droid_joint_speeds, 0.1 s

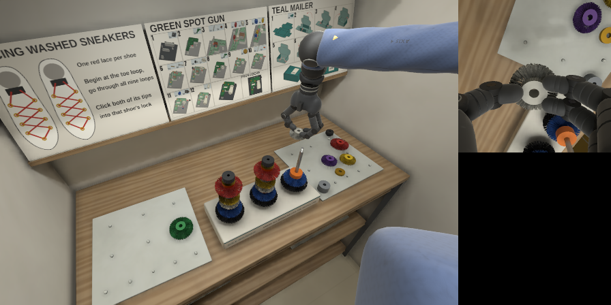R joints 133 12 -124 89 -68 41 -75, 805 -12 985, 1 -1 -100, -54 -84 0, 22, tips 0 -25 158, 15 19 160, -15 20 160. Torso joints 448. Base. Camera 65 141 1542, 72 13 -68, 15 -99 -2

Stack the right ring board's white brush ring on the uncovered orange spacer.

[0.26, 0.08, 0.15, 0.23, -0.13, 0.15, 0.11, 0.95, 0.000, 0.000, 0.000, 0.000, 0.000, 0.000, 0.000, 0.000, 0.000, -0.010, 0.000, 0.000, 0.00]
